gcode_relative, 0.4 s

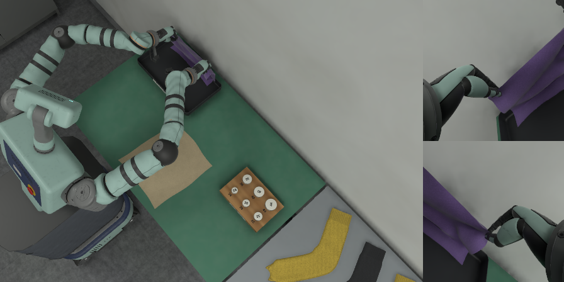R 802 -98 109, 42 0 -91, 91 0 42, 0, tips 13 32 103, 14 44 104, 5 38 52. L 796 98 113, 42 0 -91, -91 0 -42, 0, tips 13 -36 105, 13 -47 106, 5 -38 53. Base. Camera 281 -695 1555, 22 23 -95, 75 -66 1

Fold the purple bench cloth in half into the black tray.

T1 G91 G1 X-52.0 Y0.5 Z-36.1 A0.1 B8.1 C0.0 S0.0
T2 G91 G1 X-53.6 Y0.7 Z-36.5 A0.0 B7.9 C0.0 S0.0
